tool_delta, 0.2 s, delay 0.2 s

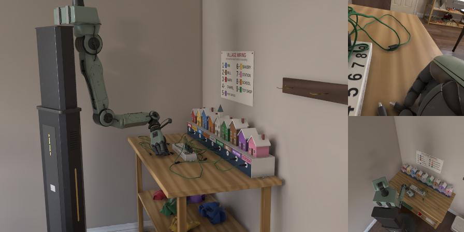R -52 616 2216, 38 92 -6, -17 0 -99, 0, tips 23 40 126, 25 67 128, 8 52 87, -13 49 77. Base. Camera 613, 0 17 99, 100 2 0

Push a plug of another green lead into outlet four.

R500500500500500500500t500501500i500497501m500500494r500501495
